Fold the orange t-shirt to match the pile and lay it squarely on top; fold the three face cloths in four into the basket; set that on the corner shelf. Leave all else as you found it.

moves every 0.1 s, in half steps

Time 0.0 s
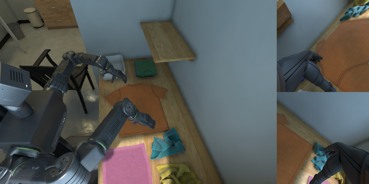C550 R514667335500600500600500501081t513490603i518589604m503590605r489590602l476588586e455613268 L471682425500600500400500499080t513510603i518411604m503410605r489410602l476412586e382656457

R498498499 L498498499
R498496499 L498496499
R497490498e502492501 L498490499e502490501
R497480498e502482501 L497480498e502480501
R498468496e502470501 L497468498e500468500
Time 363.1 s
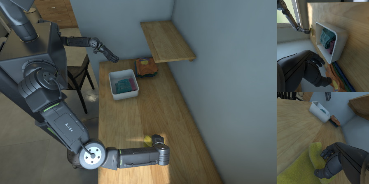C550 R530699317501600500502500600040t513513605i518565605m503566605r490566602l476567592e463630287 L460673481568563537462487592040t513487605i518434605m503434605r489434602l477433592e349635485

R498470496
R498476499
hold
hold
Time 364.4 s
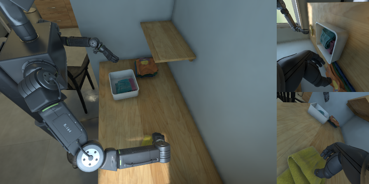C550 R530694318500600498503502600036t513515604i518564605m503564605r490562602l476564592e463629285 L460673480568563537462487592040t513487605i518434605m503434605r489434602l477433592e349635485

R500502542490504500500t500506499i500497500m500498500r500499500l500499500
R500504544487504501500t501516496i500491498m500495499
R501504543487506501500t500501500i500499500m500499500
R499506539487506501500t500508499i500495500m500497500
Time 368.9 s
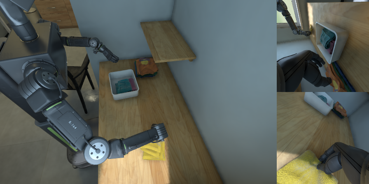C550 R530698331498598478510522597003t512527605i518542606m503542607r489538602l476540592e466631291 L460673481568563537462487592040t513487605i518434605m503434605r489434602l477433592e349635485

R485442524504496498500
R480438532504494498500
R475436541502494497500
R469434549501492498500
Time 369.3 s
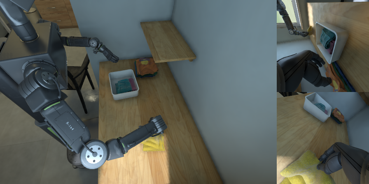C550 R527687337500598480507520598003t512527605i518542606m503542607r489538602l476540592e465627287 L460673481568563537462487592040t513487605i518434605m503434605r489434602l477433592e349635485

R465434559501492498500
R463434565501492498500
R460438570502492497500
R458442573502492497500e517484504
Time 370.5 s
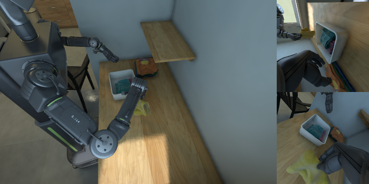C550 R504662375509598482494519598003t513527605i518543606m503542607r489538602l476540592e474620292 L460673481568563537462487592040t513487605i518434605m503434605r489434602l477433592e349635485

R442470574502492497500e533486540
R441474576503492500500e535486547
R442476577503492500500e536484553
R444482578501492498500e537484558
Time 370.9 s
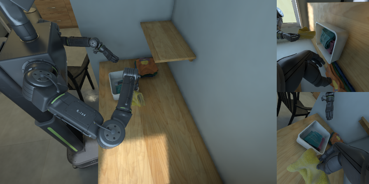C550 R495658389511598483490518598003t513527605i518543606m503542607r489538602l476540592e480617300 L460673481568563537462487592040t513487605i518434605m503434605r489434602l477433592e349635485

R447486578502492497500t505537481e535482567
R450492580502492497500e533484570
R453494579503494500500e526494573
R457498577503494502500
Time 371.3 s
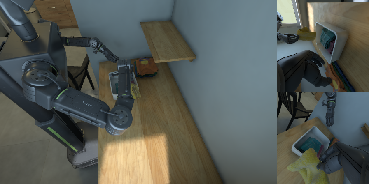C550 R487657403513598485486517597003t513528605i518543606m503542607r489538602l476540592e486615312 L460673481568563537462487592040t513487605i518434605m503434605r489434602l477433592e349635485

R460500577503494502500
R463500572503494502500t504537480
R467500567504494501500
R471502558
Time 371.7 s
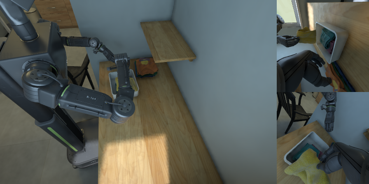C550 R481657416512598487482515597002t513528605i518543606m503542607r489538602l476540592e488617325 L460673481568563537462487592040t513487605i518434605m503434605r489434602l477433592e349635485

R476504551503496500500
R479504544502496501500
R483502537
R486502530502498501500
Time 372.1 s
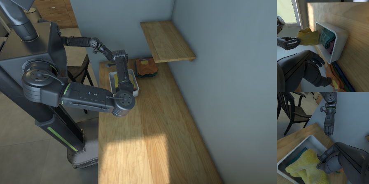C550 R477658424512599487480515597002t513528605i518543606m503542607r489538602l476540592e488619334 L460673481568563537462487592040t513487605i518434605m503434605r489434602l477433592e349635485

R489502522
R491500513
R497500505503500500500
hold
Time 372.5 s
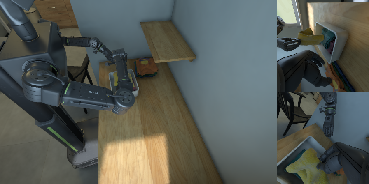C550 R476658427512599488480514597002t513528605i518543606m503542607r489538602l476540592e488619337 L460673481568563537462487592040t513487605i518434605m503434605r489434602l477433592e349635485

hold
R498498496
hold
hold
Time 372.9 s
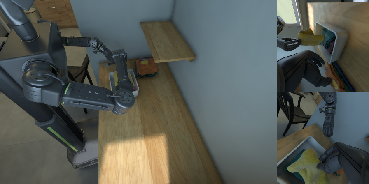C550 R476658427512599489480514597002t513528605i518543606m503542607r489538602l476540592e488619336 L460673481568563537462487592040t513487605i518434605m503434605r489434602l477433592e349635485

hold
hold
hold
hold
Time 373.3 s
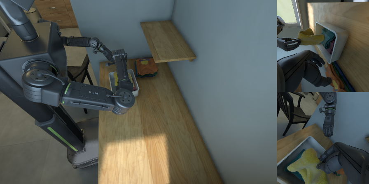C550 R476658427512599489480514597002t513528605i518543606m503542607r489538602l476540592e488619336 L460673481568563537462487592040t513487605i518434605m503434605r489434602l477433592e349635485

hold
hold
hold
hold
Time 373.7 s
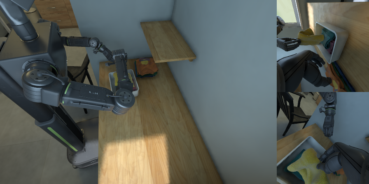C550 R476658427512599489480514597002t513528605i518543606m503542607r489538602l476540592e488619336 L460673481568563537462487592040t513487605i518434605m503434605r489434602l477433592e349635485

hold
hold
hold
hold
R499498492497500500500e506488499
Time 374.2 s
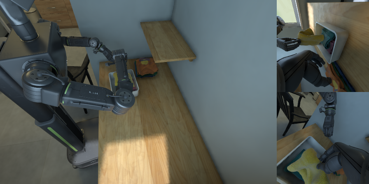C550 R476658427512599489480514597002t513528605i518543606m503542607r489538602l476540592e488619336 L460673481568563537462487592040t513487605i518434605m503434605r489434602l477433592e349635485

R498496486e509480494
R497496480496498502500e511474491
R495496477494498501500e509476487
R493496473493498503500e507480490
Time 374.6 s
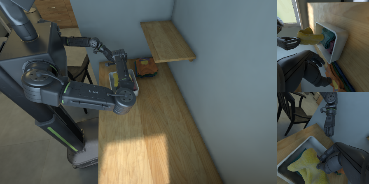C550 R476658424511598486479516597002t513528605i518543606m503542607r489538602l476540592e489616335 L460673481568563537462487592040t513487605i518434605m503434605r489434602l477433592e349635485

R491496471492500501500
R491496474490500503500
R491498479489500502500e507478500
R492502487488500503500e507476510
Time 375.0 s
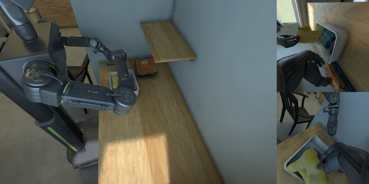C550 R475657420510598482479520596002t513528605i518543606m503542607r489538602l476540592e490613333 L460673481568563537462487592040t513487605i518434605m503434605r489434602l477433592e349635485

R491508496489500505500e506478516
R491518509490500503500t504537480
R490530517493500503500
R493538524493500503500
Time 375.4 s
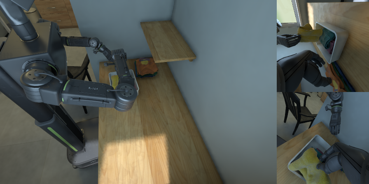C550 R473661421507597475479526594002t513528605i518543606m503542607r489538602l476540592e491611337 L460673481568563537462487592040t513487605i518434605m503434605r489434602l477433592e349635485

R493542527
R492544531
R493546534
R496548536
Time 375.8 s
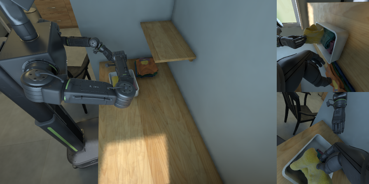C550 R472668427506596473478528594002t513528605i518543606m503542607r489538602l476540592e489615344 L460673481568563537462487592040t513487605i518434605m503434605r489434602l477433592e349635485

R496548539
R498548540
R496548539
R496548539503502500500
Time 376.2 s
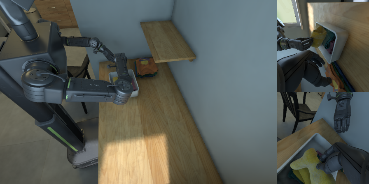C550 R472677434506596473478528594002t513528605i518543606m503542607r489538602l476540592e485619351 L460673481568563537462487592040t513487605i518434605m503434605r489434602l477433592e349635485

R496548539504500501500
R498548538504500501500
R497546535504500501500
R496542529507500500500
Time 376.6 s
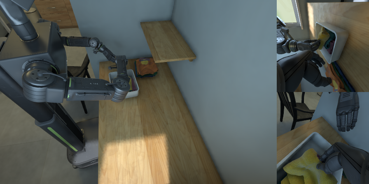C550 R472686441505597475478526594002t513528605i518543606m503542607r490538602l476540592e481624358 L460673481568563537462487592040t513487605i518434605m503434605r489434602l477433592e349635485

R496536522
R498530513506500499500
R499526509506500499500
R498522506504500501500
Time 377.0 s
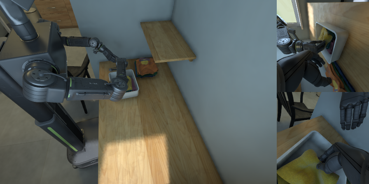C550 R471692445505597478478523595002t513528605i518543606m503542607r490538602l476540592e478627360 L460673481568563537462487592040t513487605i518434605m503434605r489434602l477433592e349635485

R499516502504500501500
R497512500
R498508499
hold
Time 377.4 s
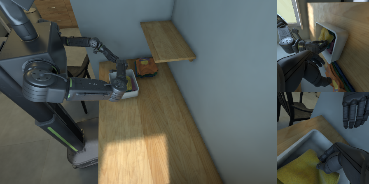C550 R471695446505598479478521595002t513528605i518543606m503542607r490538602l476540592e477629361 L460673481568563537462487592040t513487605i518434605m503434605r489434602l477433592e349635485

hold
R500500497
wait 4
R499500494
hold
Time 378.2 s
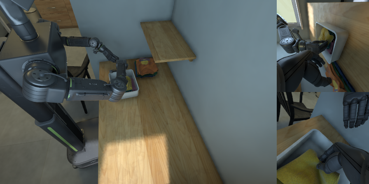C550 R471695446505598479478521595002t513528605i518543606m503542607r490538602l476540592e477629361 L460673481568563537462487592040t513487605i518434605m503434605r489434602l477433592e349635485

hold
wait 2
R500498497502500501500t504537481
R500500497t503532485i498483492m501491494r499504501l499504501
R501502496503500500500t500510496i500505500m500509499r498518502l497515503
